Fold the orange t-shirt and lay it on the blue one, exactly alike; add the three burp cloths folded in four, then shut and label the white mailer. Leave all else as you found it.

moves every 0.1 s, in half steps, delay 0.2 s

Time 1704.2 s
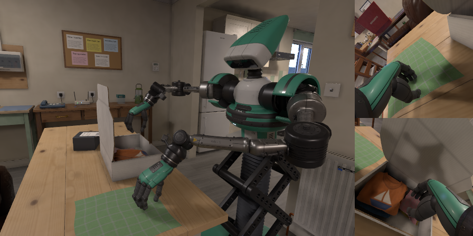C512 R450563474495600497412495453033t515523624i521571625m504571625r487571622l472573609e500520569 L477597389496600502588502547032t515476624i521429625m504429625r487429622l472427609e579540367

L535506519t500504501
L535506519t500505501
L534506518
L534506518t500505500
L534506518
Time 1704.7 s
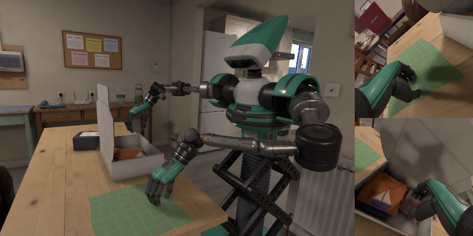C512 R450563474495600497412495453033t515523624i521571625m504571625r487571622l472573609e500520569 L486597394496600502588502547033t515477625i521429625m504429625r487429622l472427609e585541365

L534506518
L534506518
L534504518
L534504518
L532506517t500502500
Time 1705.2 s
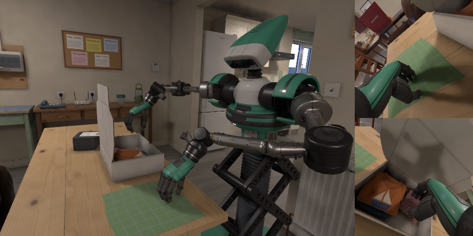C512 R450563474495600497412495453033t515523624i521571625m504571625r487571622l472573609e500520569 L494597399497600502588502547034t515479624i521429625m504429625r487429622l472427609e590541363

L528506515
L525504513
L520504510t500502501
L516504508
L513506506
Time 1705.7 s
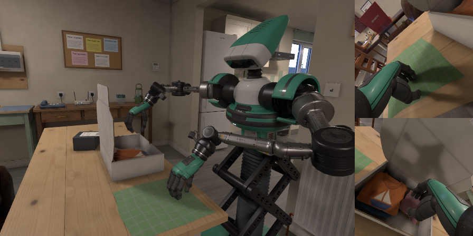C512 R450563474495600497412495453033t515523624i521571625m504571625r487571622l472573609e500520569 L502597403497600502588502547034t515478624i521429625m504429625r487429622l472427609e594542362

L510506506
hold
hold
hold
R506500487 L501488498
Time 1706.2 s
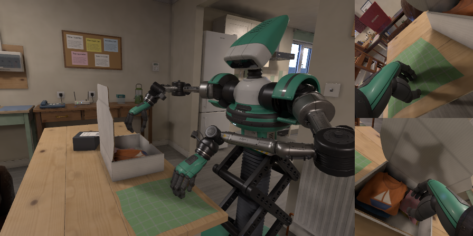C512 R450563474495600497412495453033t515523624i521571625m504571625r487571622l472573609e500520569 L504597404497600502588502547032t515476624i521429625m504429625r487429622l472427609e595542362

R511500474 L502474497500502500500
R515500467 L500470493t500501500
R518500462499498497500 L499474490t500498499
R521500457 L498476485
R524500453499496497500 L496478479
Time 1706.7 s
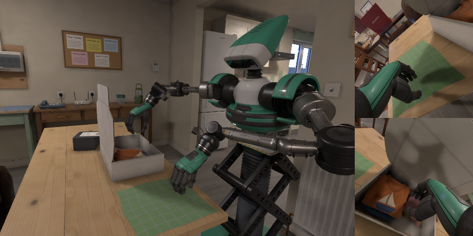C512 R453563469496600497412495453033t515523624i521571625m504571625r487571622l472573609e498520566 L504592403497600502588502547035t515479625i521429625m504429625r487429622l472427609e596541361

R524500449499496497500 L498482473
R526500446500498496500 L498484468
R528500442499498497500e480498453 L497488466
R527502439499498497500e482496449 L497490463
R528504435e482500437 L498492457
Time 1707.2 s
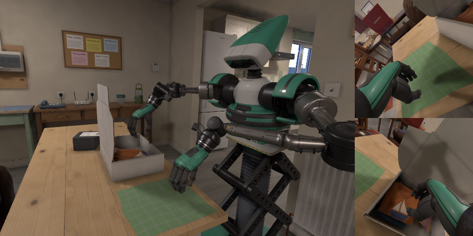C512 R459564455499600497413498451033t515523624i521571625m504571625r487571622l472573609e492521555 L504587396497600502588502547033t515477624i521429625m504429625r487429622l472427609e599537359

R529504429e483504431 L495492450
R531508425e485506428 L495496446
R531508423e490504428 L493496442
R527512428e494506429 L495496443
R524512433e499506436 L496496449
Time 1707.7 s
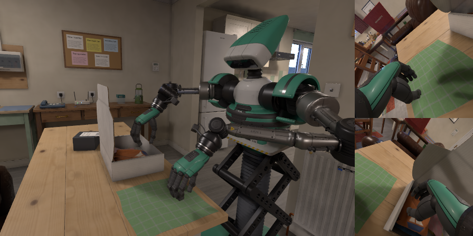C512 R466565438501600497413499450033t515523624i521571625m504571625r487571622l472573609e487522538 L502585385497600502588502547033t515477624i521429625m504429625r487429622l472427609e603535358

R519516446e502508447 L495498457
R515516460e503508460 L495496466
R509522473e503510476 L498500480
R506528483 L496502491
R503538490 L497508493
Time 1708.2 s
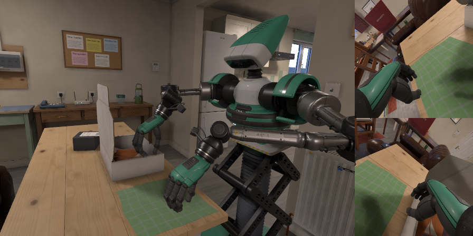C512 R472569421501600497413499450033t515523624i521571625m504571625r487571622l472573609e486523521 L501585371497600502588502547033t515477624i521429625m504429625r487429622l472427609e606533357

R502546492 L498512496
R501552494 L499514497
R500554496 L501514498
R501554498 L501514498
R501546498e503516499 L500512500
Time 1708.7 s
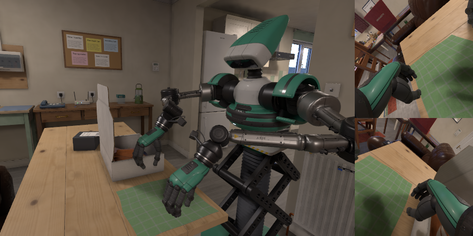C512 R473582417501600497413499450033t515523624i521571625m504571625r487571622l472573609e487528518 L500588369497600502588502547033t515477624i521429625m504429625r487429622l472427609e606533357

R500526500e500506500 L500506500
Re500500500 L500502500
hold
hold
hold
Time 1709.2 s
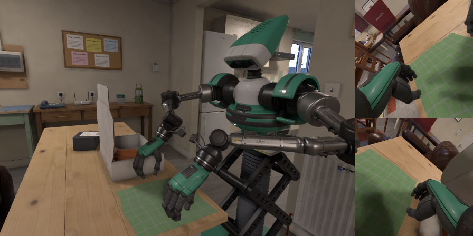C512 R473589417501600496413499450033t515523624i521571625m504571625r487571622l472573609e488532517 L500590369497600502588502547033t515477624i521429625m504429625r487429622l472427609e606534358

hold
R503508499499498502500 L500504500
R505514499 L500510500
R507520500 L499516502501498498500
R505520499 L499518502
R503520499 L499520502
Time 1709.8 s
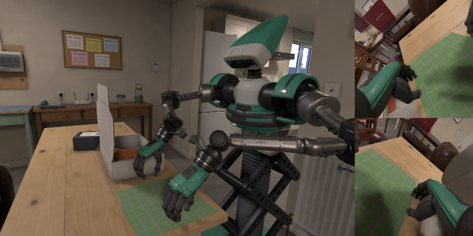C512 R473591417500600496414498449033t515523624i521571625m504571625r487571622l472573609e488533517 L500591369497600502588502547033t515477624i521429625m504429625r487429622l472427609e606535358

R503516499 L499518502
R503510499
hold
hold
hold
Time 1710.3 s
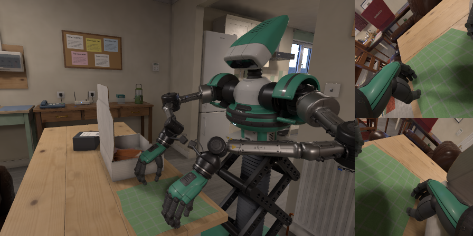C512 R474596417500600496414498449033t515523624i521571625m504571625r487571622l472573609e489535516 L500596370498600503588501547033t515477624i521429625m504429625r487429622l472427609e605536358

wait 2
R500502500 L500502500
R500504500 L500506500
R500506500 L502508501
R500506500 L502506501
R500506500 L500506500
R502508501 L500508500
